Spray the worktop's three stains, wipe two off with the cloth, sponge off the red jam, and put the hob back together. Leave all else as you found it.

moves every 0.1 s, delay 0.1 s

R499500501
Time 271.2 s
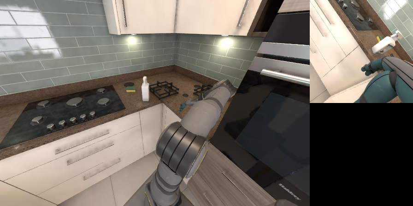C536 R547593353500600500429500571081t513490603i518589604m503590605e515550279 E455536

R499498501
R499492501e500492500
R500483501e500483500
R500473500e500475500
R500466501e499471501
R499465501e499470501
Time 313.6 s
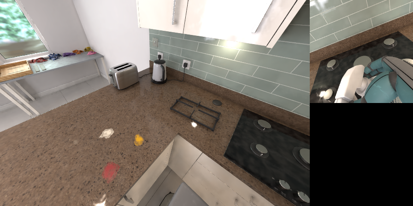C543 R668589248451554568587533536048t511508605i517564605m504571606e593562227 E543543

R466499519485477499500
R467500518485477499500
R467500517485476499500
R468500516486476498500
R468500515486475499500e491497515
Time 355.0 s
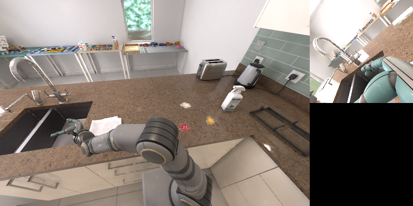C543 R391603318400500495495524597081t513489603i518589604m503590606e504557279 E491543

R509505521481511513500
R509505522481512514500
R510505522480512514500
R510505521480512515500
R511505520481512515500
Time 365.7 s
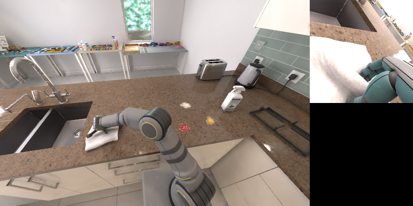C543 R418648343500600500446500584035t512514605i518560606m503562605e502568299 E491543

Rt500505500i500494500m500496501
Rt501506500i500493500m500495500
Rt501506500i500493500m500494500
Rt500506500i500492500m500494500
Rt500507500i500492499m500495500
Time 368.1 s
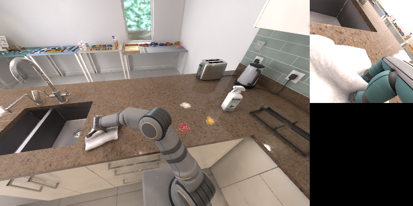C543 R418648343500600499446500584008t512523605i518542605m505544606e502568299 E491543

Rt505538482i497476486
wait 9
R502500501
R502492501
R502482501
R501466501
R501452501
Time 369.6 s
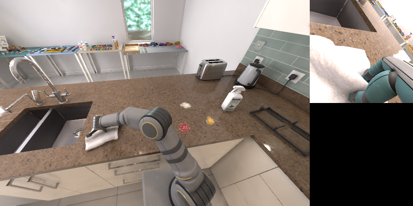C543 R419647343500600499446501584007t512523605i518542605m504544606e503568298 E491543

R501442500
R501438500
R501443500
R501452500
R501467500
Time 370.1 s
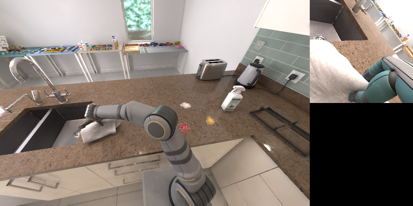C543 R418627343500600500447500585007t512523605i518542605m504544606e507563296 E491543

R501481500
hold
hold
hold
hold
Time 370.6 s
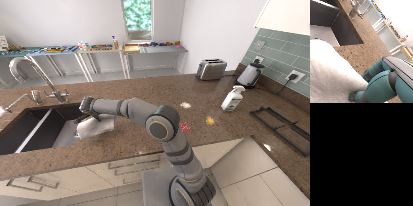C543 R418619343500600500446500584007t512523605i518542605m504544606e508562295 E491543

hold
hold
hold
hold
hold
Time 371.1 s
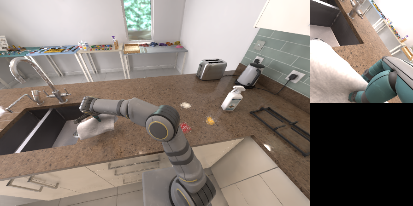C543 R418619343500600499446500584007t512523605i518542605m504544606e508562295 E491543

hold
hold
hold
hold
hold
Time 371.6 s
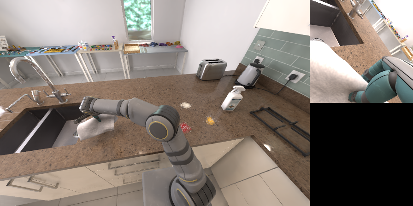C543 R418619343500600499446501584007t512523605i518542605m504544606e508562295 E491543

hold
hold
R516500508500503500500
R532500516500507500500
R550500526500511500500
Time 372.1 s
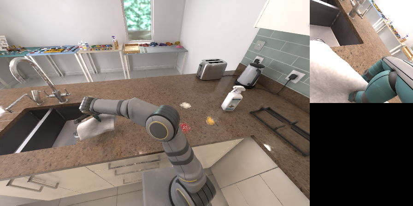C543 R420619344500600499447501585007t512523605i518542605m504544606e510561294 E491543

R561500531500513501500
R568501534500515500500
R570501535500515500500e530486490
R571501535500516500500
R572501535500516500500
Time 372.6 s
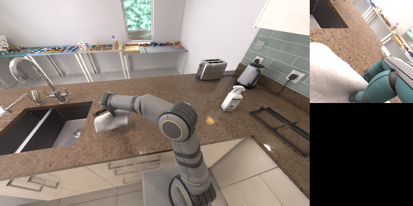C543 R440620355500600500461500592007t512523605i518542605m504544606e518555291 E491543

R572501535500516500500
R572501535500516500500
R571501535500516500500
R571501536500515499500
R571502535500515499500
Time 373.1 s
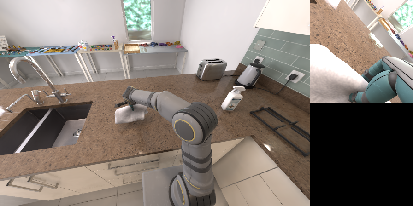C543 R467620368499600500481500598007t511523605i518541605m504544606e527552288 E491543

R571501535500515499500
R571501535500516500500
R571501535500516500500
R571502536500516500500
R571502535500516500500
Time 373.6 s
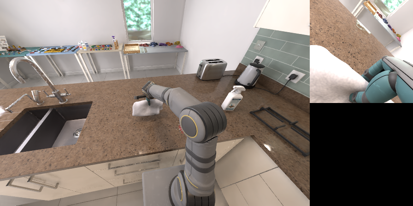C543 R496621383499600499504501600007t510523605i518541605m504544606e532552290 E491543

R571502535500516500500
R571501535501516500500
R571501535501516499500e517512522
R571501535501515499500
R571502535500515500500
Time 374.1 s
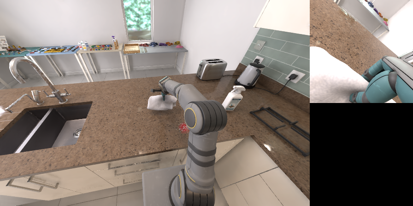C543 R523621397499600500524500597007t510523605i518541605m504544606e538556297 E491543

R570502534500515500500
R563502531500514500500
R553501526500512500500
R535500517501508500500
R520500510
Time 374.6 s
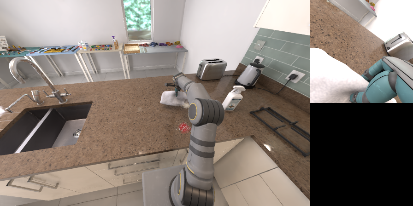C543 R545622408499600499540501591007t509523605i518541605m504544606e542563306 E491543

hold
hold
hold
R500499500500500499500
hold
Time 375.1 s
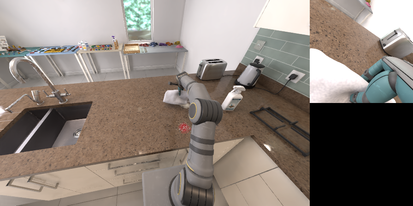C543 R550622410499600500544500590007t509523605i518541605m504544606e544565308 E491543

hold
hold
hold
hold
hold
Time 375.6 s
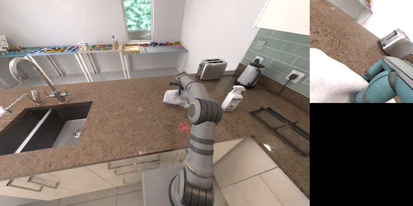C543 R550622410500600500544500590007t509523605i518541605m504544606e543565308 E491543

hold
hold
hold
hold
R501502500
R501515500
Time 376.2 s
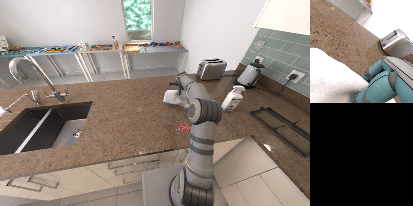C543 R550622410500600500544500590007t509523605i518541605m504544606e543565308 E491543

R501531500
R500547500
R500555500
R499553499
R502545500
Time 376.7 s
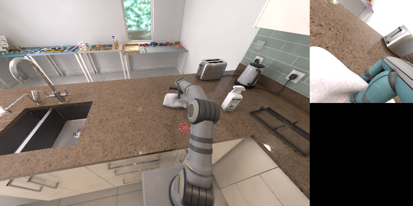C543 R550634410500600500544500590007t509523605i518541605m504544606e543567310 E491543

R510533501
R520522503
R533513505
R543509507
R550506508
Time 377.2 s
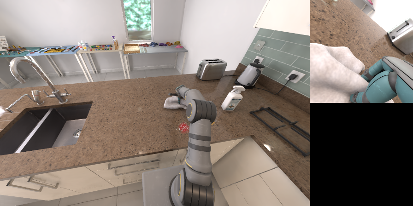C543 R554646411500600500544500590007t509523605i518541605m504544606e544570313 E491543

R552505509
R553505509
R551505507
R538505500
R520505492
